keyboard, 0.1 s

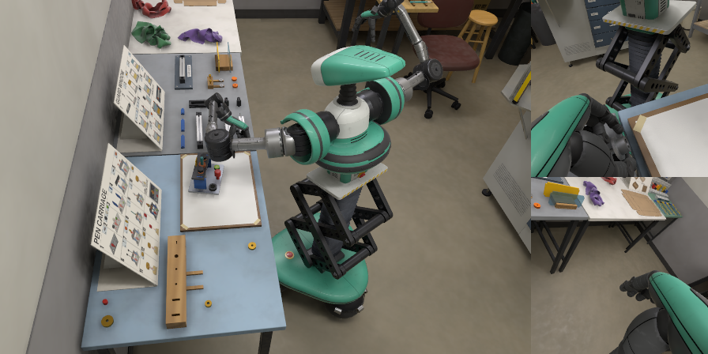R 512 958 1808, 0 100 -1, -61 0 79, 96, tips 15 -12 123, 21 106 124, 4 106 125, -13 107 122, -28 104 102. L -30 1277 1363, 7 86 -50, -99 0 -14, 21, tips 15 -22 124, 15 -72 125, 6 -44 74, -10 -40 66, -22 -39 59. Base. Camera 1286, 5 73 68, 100 -6 0

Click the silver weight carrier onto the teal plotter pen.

L> x6 thumb 0 -1 0 index 0 2 0
